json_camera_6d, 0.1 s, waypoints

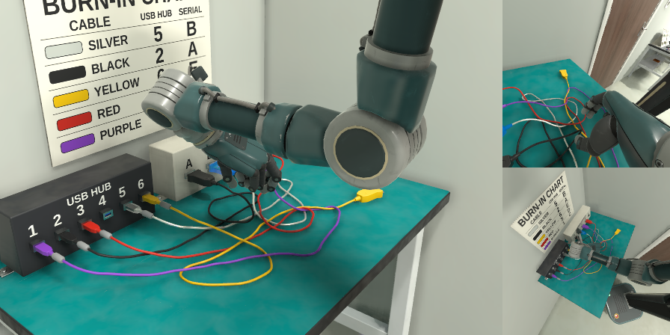R -4 27 905, 5 69 72, 99 5 -12, 41, tips 15 19 124, 24 75 125, 6 74 125, -10 40 66, -21 39 60. Base. Camera 486, 0 -92 -40
{"arm": {"position": [-0.004, 0.027, 0.905], "rotation": [0.118, -0.723, 0.680, 0.992, 0.053, -0.115], "gripper": 0.041, "thumb": [0.015, 0.019, 0.124], "index": [0.024, 0.075, 0.125], "middle": [0.006, 0.074, 0.125], "ring": [-0.010, 0.040, 0.066], "little": [-0.021, 0.039, 0.060]}, "base": [0.000, 0.000, 0.000]}

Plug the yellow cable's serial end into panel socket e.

{"arm": {"position": [0.124, -0.010, 0.976], "rotation": [0.539, -0.630, 0.559, 0.819, 0.237, -0.522], "gripper": 0.041, "thumb": [0.014, 0.019, 0.124], "index": [0.024, 0.076, 0.124], "middle": [0.006, 0.075, 0.125], "ring": [-0.010, 0.040, 0.065], "little": [-0.021, 0.039, 0.060]}, "base": [0.000, 0.000, 0.000]}
